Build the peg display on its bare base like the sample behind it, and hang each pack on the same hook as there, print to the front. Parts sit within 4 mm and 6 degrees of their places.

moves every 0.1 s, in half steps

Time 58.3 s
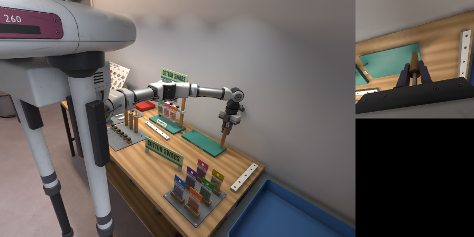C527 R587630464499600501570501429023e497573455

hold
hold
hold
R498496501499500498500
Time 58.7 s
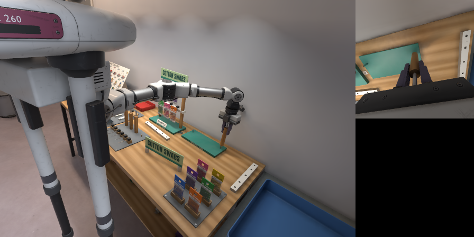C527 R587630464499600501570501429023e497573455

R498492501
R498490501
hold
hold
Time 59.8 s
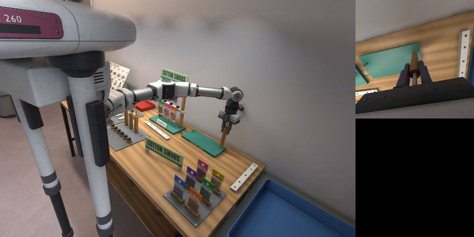C527 R587630464500600501570500429023e496572456

R500512500
R499512498
R500518500
R500522500
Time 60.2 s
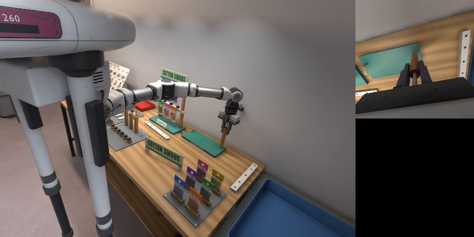C527 R587630464500600501570500429023e496573456

R500502500
hold
hold
hold
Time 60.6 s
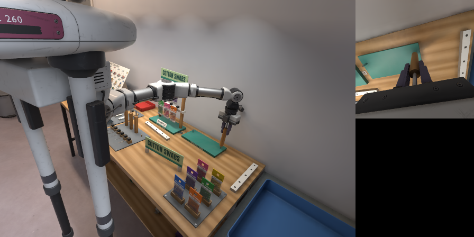C527 R587631463500600500570500429023e496573456

hold
hold
R501492502
R503484500
hold
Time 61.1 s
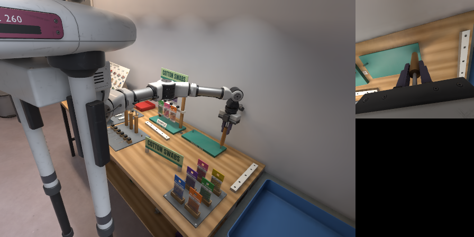C527 R587629464500600500570500429023e496572456

R500494500
hold
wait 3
R500502503
R498506504
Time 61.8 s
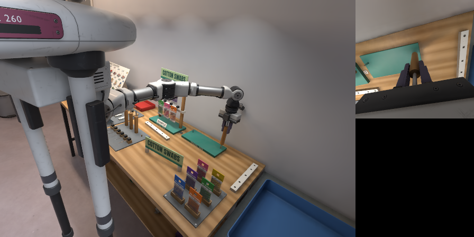C527 R587628464500600501570500429023e496572456

R497508502
R498510501
R500512500
R500514500
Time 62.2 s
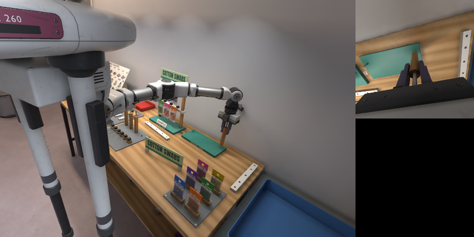C527 R587630464500600501570500429023e496573456

R500514500
R500520500
R501502502
hold
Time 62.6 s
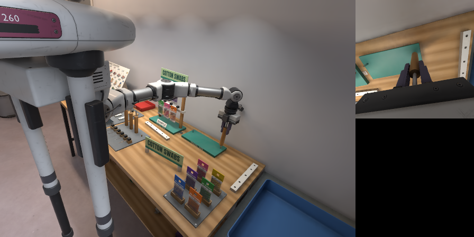C527 R587630464500600501570500429023e496573456

R500502500
hold
hold
hold
R499496498
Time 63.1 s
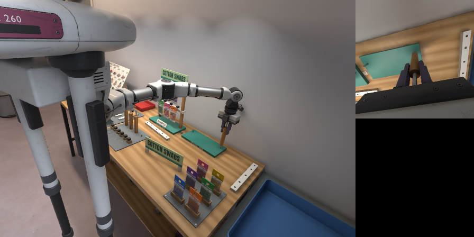C527 R587630464500600501570500429023e496573456

R499490498498500501500
R500490497
hold
hold
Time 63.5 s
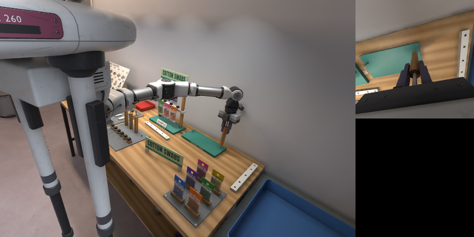C527 R587629464500600500570500429023e496572456

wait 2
R500498500500502500500
R498494497500502497500
R496492495
R498498497
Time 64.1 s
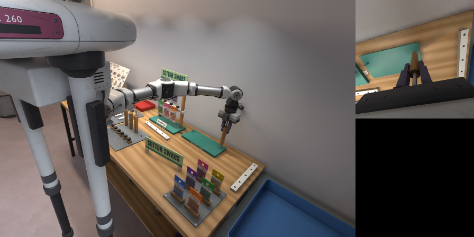C527 R586628463501600500570500428023e495572457

R500508497
R502514499
R500512500
R500512500
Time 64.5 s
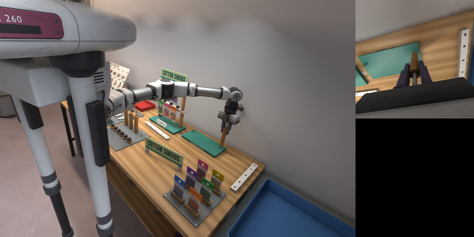C527 R586630463501600500569499428023e495573457

R499512498
R500512500
R499512498
R499512498
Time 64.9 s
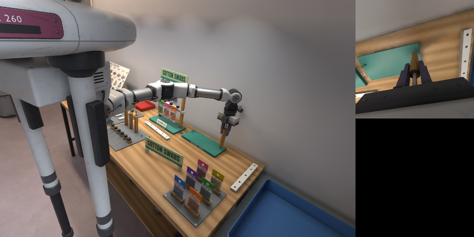C527 R586632463501600500569500428023e495574457

R499512498
R500512500
R502514499
R500512497
